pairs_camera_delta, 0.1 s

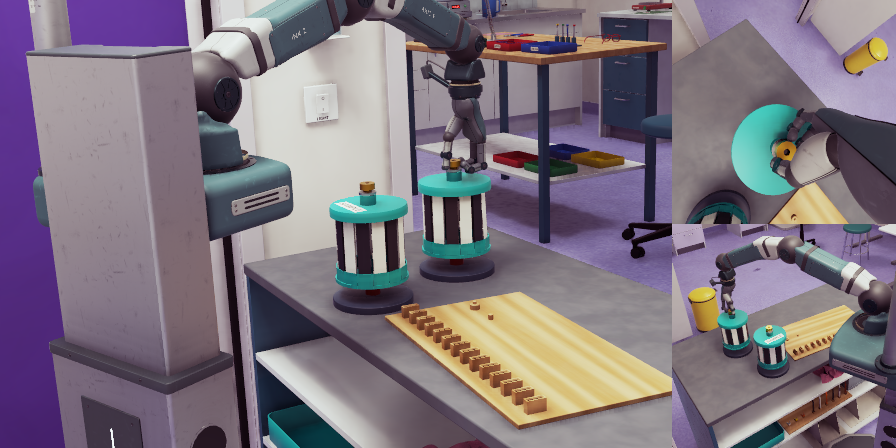R 219 -112 1991, -48 87 -6, 74 45 50, 12, tips 19 45 121, 25 73 93, 3 69 101. Base. Camera 628, -6 -97 -25

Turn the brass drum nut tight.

position x=-2 y=+0 z=+7 rotation rx=+1.6 ry=+25.6 rz=+6.7 grip=-12 thumb thumb_x=+4 thumb_y=+25 thumb_z=-15 index index_x=-1 index_y=-5 index_z=+2 middle middle_x=+0 middle_y=-1 middle_z=+1 | base forward=+0 left=+0 turn_left=+0.0
